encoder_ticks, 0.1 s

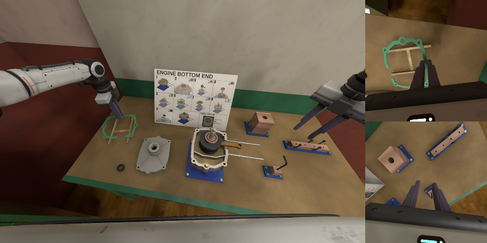R joints 102 83 -97 106 -87 95 -100, 388 -449 189, -1 0 -100, -84 -54 0, 36. L joints 90 35 -109 56 101 -74 -65, 594 325 66, 0 0 -100, 100 9 0, 9. Torso joints 387. Base. Camera 146 -1 551, 63 -1 -78, -2 -100 0
3213,2994,945,3252,1060,3130,907,36,3068,2447,808,2687,3195,1206,1305,9,387,0,0,2048

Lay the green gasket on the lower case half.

3212,2994,944,3252,1060,3128,907,36,3126,2471,809,2787,3192,1170,1428,7,388,0,0,2048
